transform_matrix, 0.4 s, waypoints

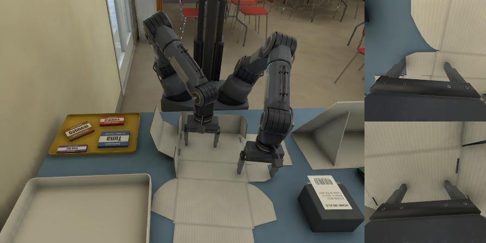R 489 -4 15, 0 0 -100, 3 -100 0, 101. L 610 189 19, 0 -5 -100, 4 -100 5, 102. Base. Camera 1157 -13 665, -77 -7 -63, -11 99 1
right matrix: 0.999 0.034 0.003 0.489 0.034 -0.999 0.000 -0.004 0.003 0.000 -1.000 0.015; gripper: 0.101
left matrix: 0.999 0.043 0.001 0.610 0.043 -0.998 -0.046 0.189 -0.001 0.046 -0.999 0.019; gripper: 0.102
base: 0.000 0.000 0.000

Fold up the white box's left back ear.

right matrix: 0.999 0.035 0.001 0.489 0.035 -0.999 0.002 -0.004 0.001 -0.002 -1.000 -0.002; gripper: 0.100
left matrix: 0.999 0.039 0.004 0.611 0.039 -0.995 -0.092 0.160 0.000 0.093 -0.996 0.067; gripper: 0.100
